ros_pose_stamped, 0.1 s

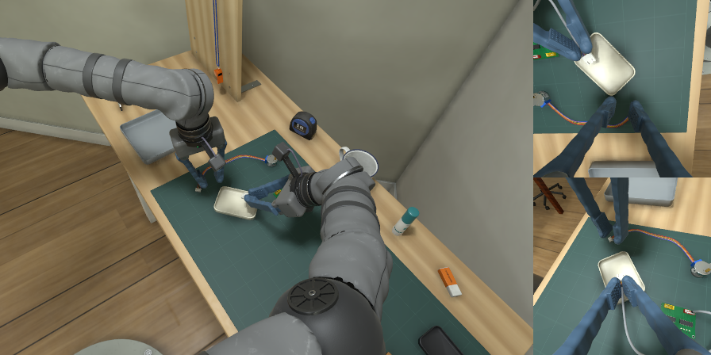R 626 -74 838, -15 67 -72, 98 21 -1, 2. L 598 34 842, 8 -8 -99, -88 47 -11, 21. Camera 304 -325 1496, 48 33 -81, 64 -76 7
right_pose: {position: {x: 0.6264, y: -0.0745, z: 0.8384}, orientation: {x: -0.583, y: -0.722, z: -0.230, w: 0.291}}
right_gripper: {position: 0.0021}
left_pose: {position: {x: 0.5981, y: 0.0340, z: 0.8422}, orientation: {x: -0.514, y: 0.856, z: -0.055, w: 0.011}}
left_gripper: {position: 0.0212}

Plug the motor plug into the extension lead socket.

right_pose: {position: {x: 0.6265, y: -0.0746, z: 0.8384}, orientation: {x: -0.583, y: -0.723, z: -0.230, w: 0.291}}
right_gripper: {position: 0.0000}
left_pose: {position: {x: 0.5938, y: 0.0476, z: 0.8322}, orientation: {x: -0.420, y: 0.907, z: -0.024, w: 0.030}}
